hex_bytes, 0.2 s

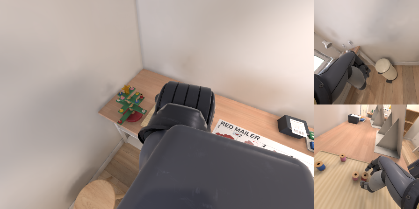R 163 717 480, 25 91 34, 81 0 -59, 22, tips 15 21 124, 15 73 125, 6 43 74, -10 40 66, -21 39 60. L -405 667 -369, -25 97 -4, 96 26 10, 0, tips 21 -44 80, 18 -48 125, 6 -43 74, -10 -40 66, -22 -39 60. Base. Head -71 52. Camera 786, 0 79 61, 100 0 0

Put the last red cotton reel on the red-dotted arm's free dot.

7AE8778BF800800800C5E800800800800800800800800800800800800800800800800800800800800800FFF800800800800800800800800800800800800800800800800800800800800
